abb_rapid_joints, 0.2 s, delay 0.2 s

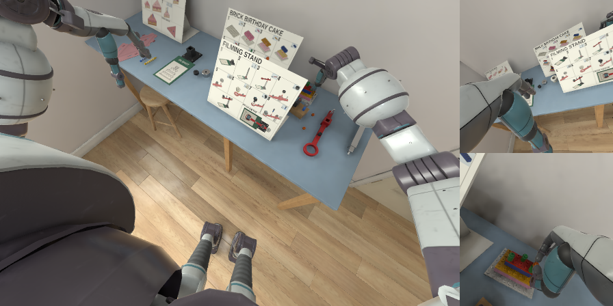R joints 75 31 -58 75 27 -65 60, 921 -204 87, 7 7 -100, 96 -29 5, 1, tips 24 42 134, 27 71 136, 9 55 79. L joints 16 57 30 136 62 -96 24, 493 449 347, 0 0 -100, -100 0 0, 119, tips 21 14 152, 30 -130 154, 6 -130 154. Torso joints 495. Base. Camera 163 19 678, 39 13 -91, 31 -95 0
T_ROB_R: MoveAbsJ [74.7,30.9,-57.9,75.0,27.1,-65.0,59.5], vmax, fine, tool0;
T_ROB_R: g_MoveTo 0.6;
T_ROB_R: Set_thumb [24.0,42.3,133.8];
T_ROB_R: Set_index [27.2,71.2,136.1];
T_ROB_R: Set_middle [9.0,55.4,79.2];
T_ROB_L: MoveAbsJ [16.5,56.8,30.0,135.6,61.6,-96.4,24.2], vmax, fine, tool0;
T_ROB_L: g_MoveTo 119.0;
T_ROB_L: Set_thumb [21.4,13.5,151.9];
T_ROB_L: Set_index [29.9,-129.6,153.6];
T_ROB_L: Set_middle [5.8,-130.1,154.5];
Set_torso [494.7];
Set_base [0.0,0.0,0.0];

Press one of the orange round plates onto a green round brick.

T_ROB_R: MoveAbsJ [74.3,30.8,-57.9,74.6,26.9,-64.4,59.5], vmax, fine, tool0;
T_ROB_R: g_MoveTo 0.0;
T_ROB_R: Set_thumb [25.1,52.3,128.7];
T_ROB_R: Set_index [29.0,61.4,130.9];
T_ROB_R: Set_middle [9.0,55.4,79.1];
T_ROB_L: MoveAbsJ [16.5,56.8,29.9,135.6,61.6,-96.4,24.2], vmax, fine, tool0;
Set_base [0.1,0.1,0.0];
